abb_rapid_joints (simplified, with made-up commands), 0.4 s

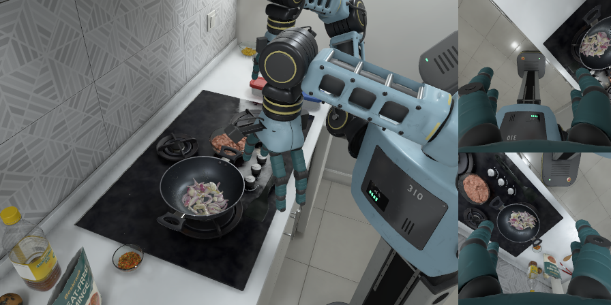R joints 26 137 14 109 -31 109 115, 265 -316 1370, 0 0 -100, 0 100 0, 112, tips 19 -66 131, 19 66 131, -19 66 131, -19 -66 131. L joints 152 -9 -126 55 -18 100 -40, 409 -49 1359, 0 0 -100, 0 -100 0, 112, tips 19 66 131, 19 -66 131, -19 -66 131, -19 66 131. Torso joints 782. Camera 668 344 1790, -31 -70 -64, -92 38 3
T_ROB_R: MoveAbsJ [26.3,137.0,14.4,109.2,-30.8,109.4,114.8], v10, fine, tool0;
T_ROB_R: g_MoveTo 111.7;
T_ROB_R: Set_thumb [18.6,-65.8,131.2];
T_ROB_R: Set_index [18.6,65.7,131.2];
T_ROB_R: Set_middle [-18.6,65.7,131.2];
T_ROB_R: Set_ring [-18.6,-65.7,131.2];
T_ROB_L: MoveAbsJ [152.1,-9.0,-125.7,55.3,-17.8,100.3,-40.4], v10, fine, tool0;
T_ROB_L: g_MoveTo 111.7;
T_ROB_L: Set_thumb [18.6,66.1,131.0];
T_ROB_L: Set_index [18.6,-66.1,131.0];
T_ROB_L: Set_middle [-18.6,-66.1,131.0];
T_ROB_L: Set_ring [-18.6,66.1,131.0];
Set_torso [782.3];

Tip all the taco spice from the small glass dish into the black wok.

T_ROB_R: MoveAbsJ [26.3,136.9,14.3,109.5,-30.8,109.1,114.9], v30, fine, tool0;
T_ROB_L: MoveAbsJ [152.1,-8.9,-125.8,55.7,-17.7,100.0,-40.5], v30, fine, tool0;
Set_torso [775.4];
